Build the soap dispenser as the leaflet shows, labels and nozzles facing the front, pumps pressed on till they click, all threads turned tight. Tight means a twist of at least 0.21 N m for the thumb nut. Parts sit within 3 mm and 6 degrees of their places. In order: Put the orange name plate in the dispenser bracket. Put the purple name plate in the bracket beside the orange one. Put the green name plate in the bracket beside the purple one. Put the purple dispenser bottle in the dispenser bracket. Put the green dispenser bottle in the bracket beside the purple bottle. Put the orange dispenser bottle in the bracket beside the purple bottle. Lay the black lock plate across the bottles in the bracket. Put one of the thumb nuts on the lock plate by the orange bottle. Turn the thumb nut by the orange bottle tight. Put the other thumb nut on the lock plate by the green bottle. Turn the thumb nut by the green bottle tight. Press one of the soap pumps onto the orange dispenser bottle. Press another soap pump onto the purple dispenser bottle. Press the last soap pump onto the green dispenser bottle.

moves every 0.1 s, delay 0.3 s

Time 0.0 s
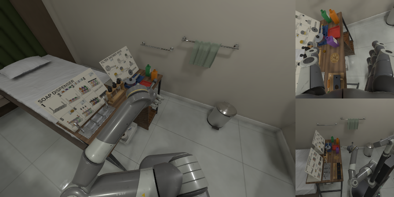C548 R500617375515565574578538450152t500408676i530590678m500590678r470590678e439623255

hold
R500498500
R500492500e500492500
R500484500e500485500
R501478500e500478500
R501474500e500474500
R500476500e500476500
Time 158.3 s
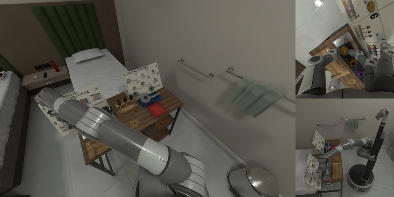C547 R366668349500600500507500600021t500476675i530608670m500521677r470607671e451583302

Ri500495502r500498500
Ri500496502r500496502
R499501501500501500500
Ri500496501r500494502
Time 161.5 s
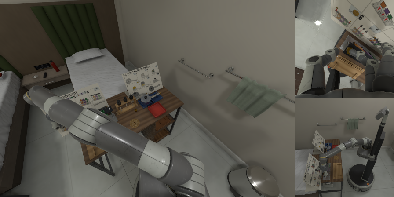C548 R358658343490599505539499592030t500472675i530613666m500526677r470611667e452576295

R462502474506496518500i500503498
R463504474506496518500
R462506475505496518500
R460508476505496518500r500502498
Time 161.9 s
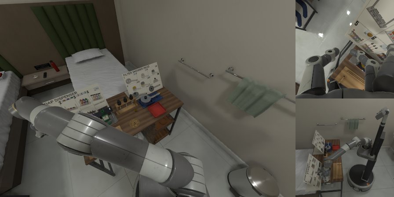C548 R341656331468594512533500594032t500471675i530623658m500527678r470624657e453570286

R458510477505496517500
R457513482504496516500
R459514487503496515500
R466515498503498511500r500503497
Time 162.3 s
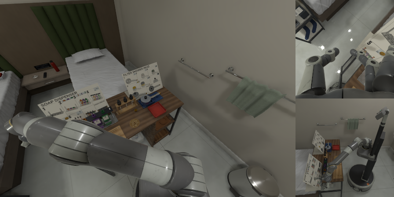C548 R323658320444581516527500596032t500471675i530625657m500527678r470623659e451571280

R474515508502499508500
R480516516
R484516522
R486514520
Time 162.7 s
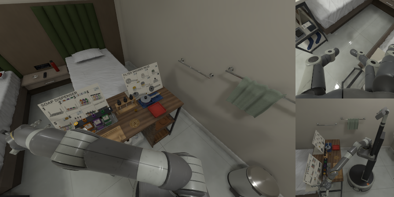C548 R305664314429568517522499598033t500471675i530625657m500527678r470623659e445584279

R490511515
R495506509
hold
R500499500500500501500
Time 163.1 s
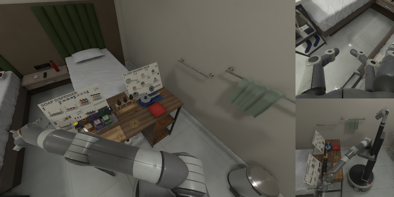C548 R298670321427566517522500598033t500471675i530625657m500527678r470622659e441601286

hold
hold
R505500504
R510500507
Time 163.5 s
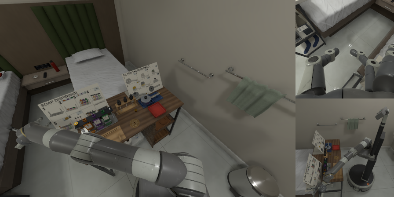C548 R296672324426565516521500598033t500471675i530625657m500527678r470622659e441606287

R512500508
R512500507
R512501507r500503497
R513500508
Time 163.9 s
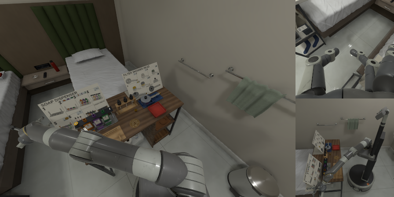C548 R298672325426565517522500598033t500471675i530625657m500527678r470622659e442602288

R515500511r500504496
R518499512r500505495
R520500514r500506494
R521500514
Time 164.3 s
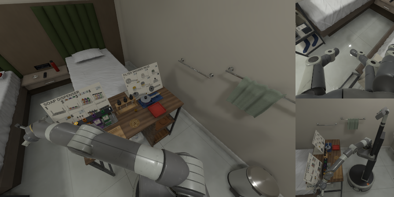C548 R303672329426565517521500598033t500471675i530625657m500527678r470621660e444594291

R521500514r500507493
R521499514
R521499514r500507492
R520500514r500507492
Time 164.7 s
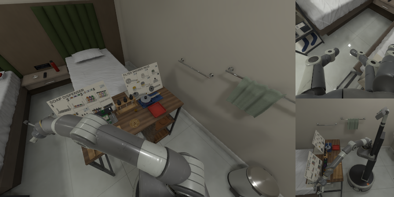C548 R311672334426565517522500598033t500471675i530625657m500527678r470621660e448585297

R518500513r500507491
R516500511r500507491
R510499506r500507491
Rr500507491
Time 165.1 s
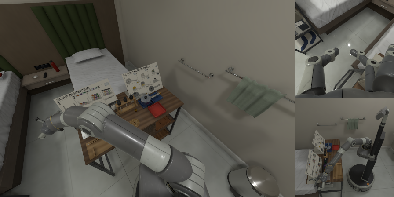C548 R320672340426565517522499598033t500471675i530625657m500527678r470622659e454579304

Rr500507491
Rr500508490
R501499499r500505492
R502494491r500508489
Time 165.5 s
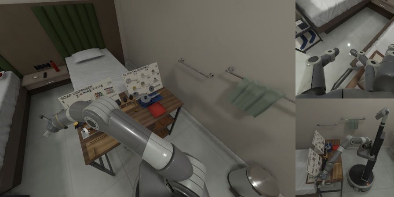C548 R325672343426565516521500598033t500471675i530625657m500527678r470624658e457576308

R503489480r500506491
R504485472r500503496
R504484470t500497500m500503500r500498501
R504482477500498499500r500498502
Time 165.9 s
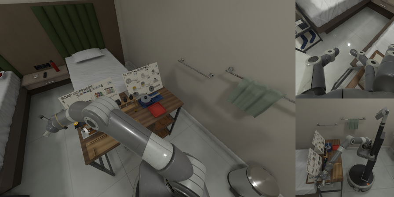C548 R325671342426565516521500598033t500471675i530625657m500527678r470626655e458575307

R507479485500495498500
R519475489499492496500r500502498
R532473488499488494500r500503497
R545475489499484492500
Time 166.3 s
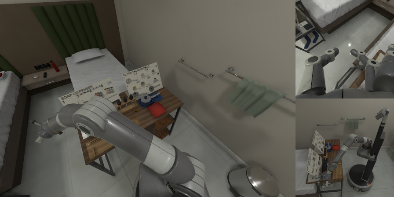C547 R327664330426565516520500598036t500469676i530625657m500529678r470623659e459566299

R555482492500482491500
R560489496500480490500
R561494499500477489500
R561497504501476488500
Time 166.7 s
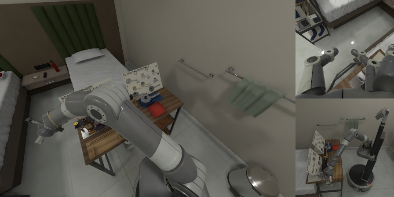C547 R340654325430571503504499600038t500468676i530624657m500530678r470622659e472554305

R561501508502476488500
R560504510503475488500
R559506513505474488500
R558508517506473488500
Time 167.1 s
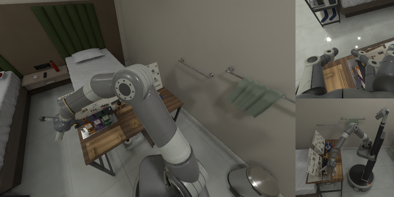C548 R367651324443581485472498596038t500468676i530624657m500530678r470622659e490546315

R557509519507473488500
R556511522508473489500
R556512525510473490500
R555513527511473491500
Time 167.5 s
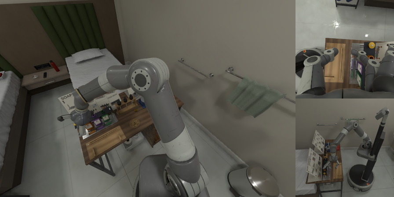C548 R393653329465590475438497579038t500468676i530624657m500530678r470622659e500544320

R552514530511473492500
R550516532512473494500
R549517534512474495500
R548517536513475496500
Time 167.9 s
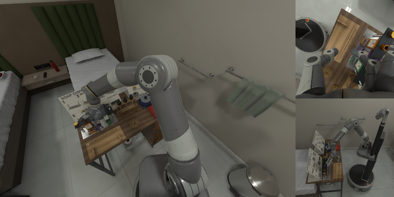C548 R418658340487597480412498547038t500468676i530624657m500530678r470622659e506542320

R546519539513475498500
R542520541512476499500
R540520543512477500500e519502509
R538520545511478501500
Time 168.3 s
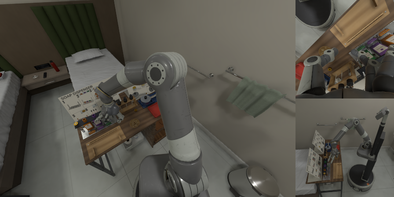C548 R439666355498600495400499509038t500468676i530624657m500530678r470622659e512540320

R535521546510479502500
R531523547510481503500
R527524547509483504500
R522524542507486503500
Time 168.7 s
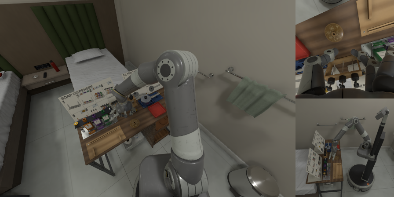C548 R457675374496599511404499473038t500468676i530624657m500530678r470622659e521541324

R515522534505490503500
R506520522504493502500
R501517513
R499510505501499501500
